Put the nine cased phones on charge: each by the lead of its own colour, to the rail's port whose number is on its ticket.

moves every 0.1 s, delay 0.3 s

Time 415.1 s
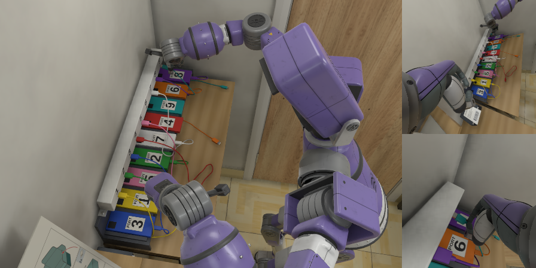C555 R474768523487599499524504597000t517538607i519551608m507544567r490542559e548706506 L484701350500600500558500418005t517468606i518438608m506457574r490459566e535687277

R499496501500499499500m500501499
R499495501t501506497i501495497m500501498r500500499
R499495501499498499500t501507496i501494496r500501498
R498494501m500500498
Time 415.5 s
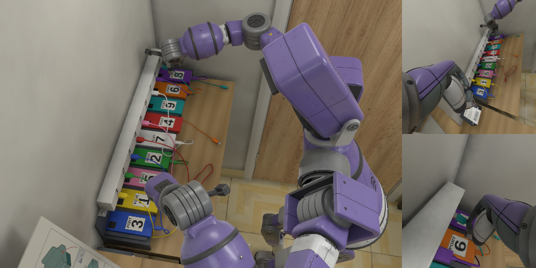C555 R473768523487599499524504597000t517538607i519551608m507544567r490542559e547706506 L484701350500600500558500418005t517468606i518438608m506457574r490459566e535687277

R498494501500499500500t502508496i502493496m500500498r500501498
R498495500500499500500
hold
hold
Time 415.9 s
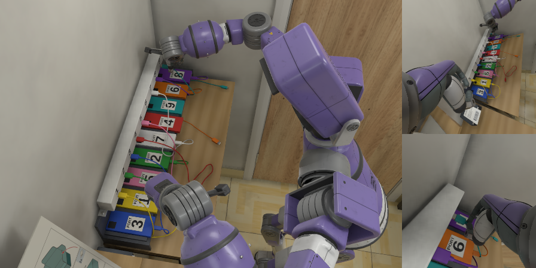C555 R474766524489599498522505597000t516538607i519551608m507545564r490543557e548705506 L484701350500600500558500418005t517468606i518438608m506457574r490459566e535687277

hold
hold
hold
hold
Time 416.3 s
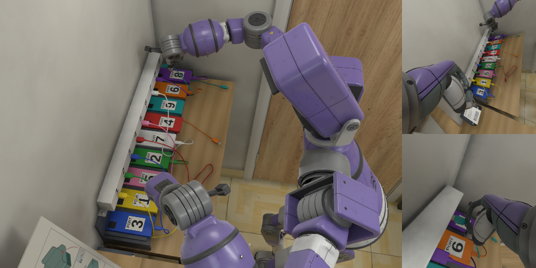C555 R474765524489599498522505597000t517538607i525551609m507545563r490543556e548705506 L484701350500600500558500418005t517468606i518438608m506457574r490459566e535687277

hold
hold
hold
hold
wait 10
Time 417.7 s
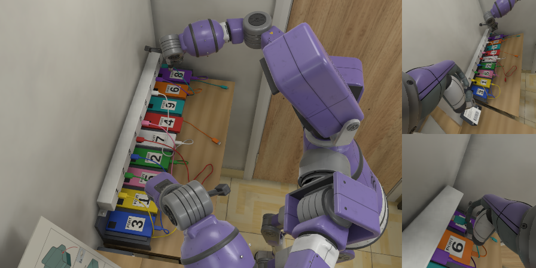C555 R474765524489599498522505597000t517538607i525551609m507545563r490543556e548705506 L484701350500600500558500418005t517468606i518438608m506457574r490459566e535687277

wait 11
Rt502509495i496493494
R496499498500499500500t502513492i496489491
R494500498500498501500t503515491i498487490
R493500499i500486489
R492499500
R491499500
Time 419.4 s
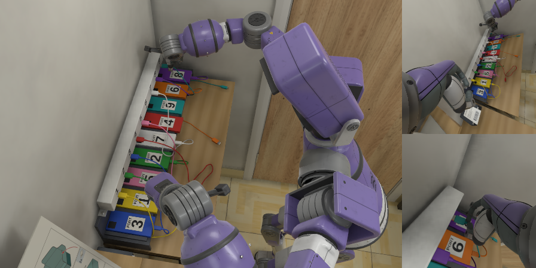C555 R473765523489599498521505598000t515539606i521551609m507545563r490543556e547705506 L484701350500600500558500418005t517468606i518438608m506457574r490459566e535687277

R489499501t505511494i502489492
R489500501t505508496i502491494m500500501r500499501
R488499500t505505497i501494496m500500503r500499502
R486499499m500499504r500499504
